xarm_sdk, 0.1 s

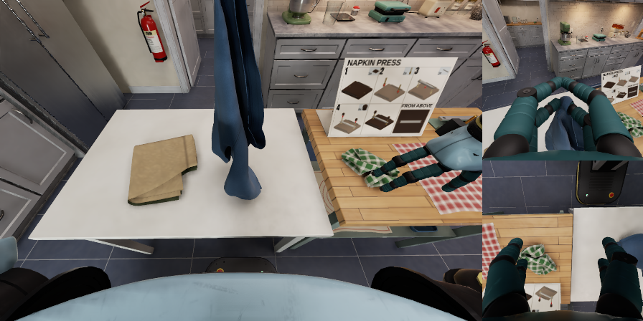R 295 -373 293, 0 0 -100, 0 100 0, 112, tips 19 -66 131, 19 66 131, -19 66 131, -19 -66 131. L 473 26 616, 90 -28 -33, -29 -96 1, 0, tips 19 4 131, 19 -6 132, -19 -9 130, -19 4 131. Base. Head 0 54. Camera 125 -1 601, 58 0 -81, 0 -100 0
right.set_servo_cartesian([294.7, -372.8, 293.0, 179.9, -0.1, -180.0])
right.set_gripper_position(850)
right.move_thumb(18.6, -65.8, 131.2)
right.move_index(18.6, 65.7, 131.2)
right.move_middle(-18.6, 65.7, 131.2)
right.move_ring(-18.6, -65.7, 131.2)
left.set_servo_cartesian([473.1, 26.0, 616.0, 178.2, -71.0, -15.4])
left.set_gripper_position(0)
left.move_thumb(18.6, 3.5, 130.6)
left.move_index(18.6, -5.7, 131.9)
left.move_middle(-18.6, -9.2, 129.6)
left.move_ring(-18.6, 3.8, 131.2)
base.move(0.0, 0.0, 0.0)
head.move(0.0, 54.4)

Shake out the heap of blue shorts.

right.set_servo_cartesian([294.6, -372.6, 293.1, 180.0, -0.1, -180.0])
left.set_servo_cartesian([469.7, 28.4, 645.1, 179.0, -75.0, -18.1])
left.move_thumb(18.6, -21.3, 114.4)
left.move_index(18.6, 32.1, 102.0)
left.move_middle(-18.6, 24.0, 106.5)
left.move_ring(-18.6, -31.6, 102.8)
base.move(-0.1, 0.0, 0.0)
head.move(-0.1, 54.3)
